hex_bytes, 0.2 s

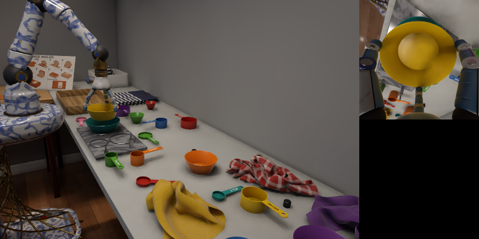R -359 363 1202, 0 100 0, 85 0 53, 142, tips 0 -83 146, 70 39 147, -71 40 146. Base. Camera 503, 1 33 95, 100 -4 0

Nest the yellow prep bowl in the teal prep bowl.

80E80790980080080010A8007F07F381C80E7F27F280C7FF800800800
